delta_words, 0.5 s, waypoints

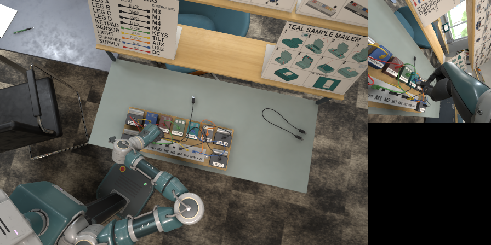R -118 1043 110, 46 87 -14, 39 -6 92, 0, tips 17 36 124, 17 57 125, 6 45 63, -10 43 56, -22 42 51. Base. Camera 2155, -1 99 16, 100 1 0

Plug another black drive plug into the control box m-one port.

R left 26 down 118 near 50 tipnear 5 ccw 12 tipright 17 open 1t504526489i505473486m500500501r500500500l501499501 B500500500
